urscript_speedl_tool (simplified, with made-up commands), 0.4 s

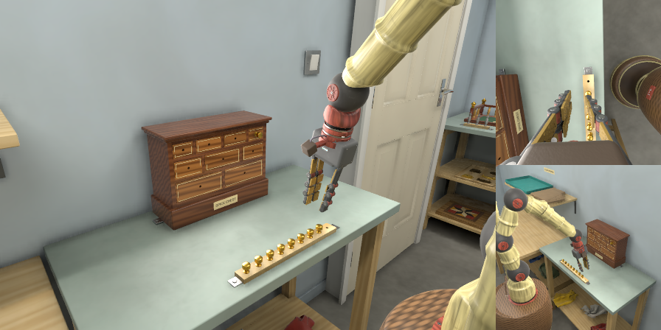R 175 363 725, -10 98 19, 61 22 -76, 30. Base. Camera 462, 0 35 94, 100 0 0

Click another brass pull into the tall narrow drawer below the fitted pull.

speedl(in_tool([-0.004, 0.031, 0.056, -0.42, -0.10, -0.06]), a=5)
rq_move(197)
set_base([0.000, 0.000, 0.000])
